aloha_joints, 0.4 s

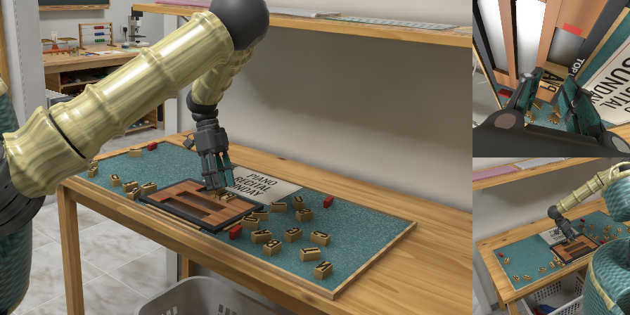R joints 126 19 45 105 -67 -81 -32, 691 -118 65, -7 -43 -90, 99 10 -13, 41. Torso joints 503. Camera -206 -1054 601, 67 66 -34, 71 -70 4
[2.204, 0.325, 0.789, 1.826, -1.162, -1.412, -0.560, 0.36, 0.503]

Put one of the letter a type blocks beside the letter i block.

[2.227, 0.331, 0.769, 1.883, -1.234, -1.335, -0.476, 0.28, 0.503]
